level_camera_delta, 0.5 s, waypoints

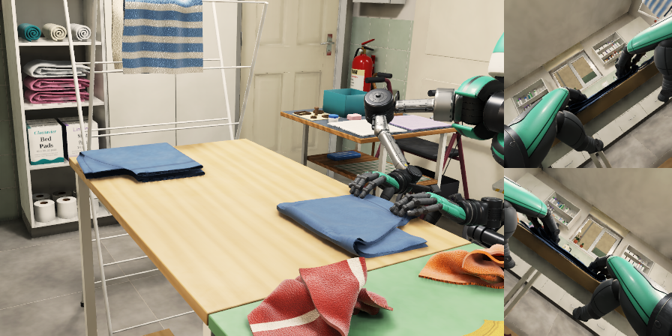R 311 501 1347, -60 57 -56, -40 -82 -40, 80, tips 15 0 125, 21 95 125, 4 95 125, -12 95 122, -27 95 107. L 380 501 1231, -81 56 -19, 54 83 13, 80, tips 15 0 125, 21 -95 126, 4 -95 125, -12 -95 122, -27 -93 108. Base. Camera 478, 1 29 96, 100 -3 0

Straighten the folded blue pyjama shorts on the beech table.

R502501501500500499496t500500500i500497501m500496500r500499500l500500500 L502502501500500498497t500500500i500503500m500501500r500501500l500498499 B500500500
